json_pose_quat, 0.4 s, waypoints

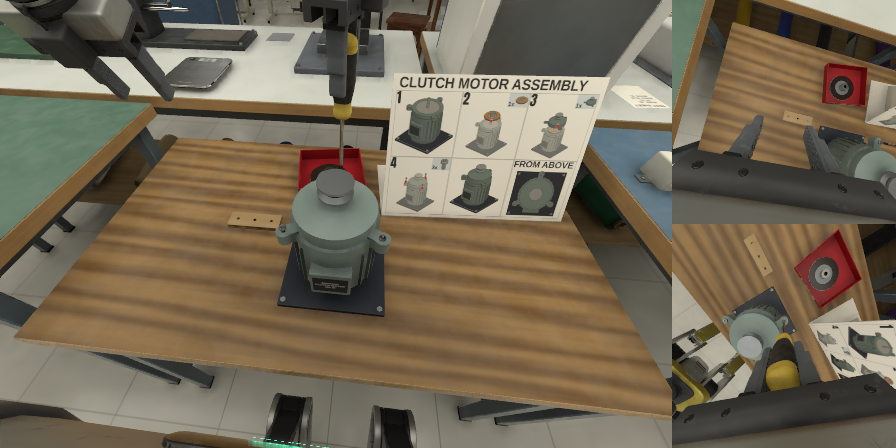R 481 38 337, 0 0 -100, 96 -27 0, 29. L 468 320 318, 40 2 -91, 3 -100 0, 56. Base. Head 6 51. Camera 116 8 490, 63 7 -78, 11 -99 0
{"right": {"position": [0.481, 0.038, 0.337], "rotation": [0.000, -0.796, -0.606, 0.001], "gripper": 0.029}, "left": {"position": [0.468, 0.320, 0.318], "rotation": [0.005, -0.978, -0.014, -0.207], "gripper": 0.056}, "base": [0.000, 0.000, 0.000], "head": [0.107, 0.888]}

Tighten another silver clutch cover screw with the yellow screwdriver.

{"right": {"position": [0.483, 0.038, 0.337], "rotation": [0.000, -0.431, -0.902, 0.001], "gripper": 0.000}}
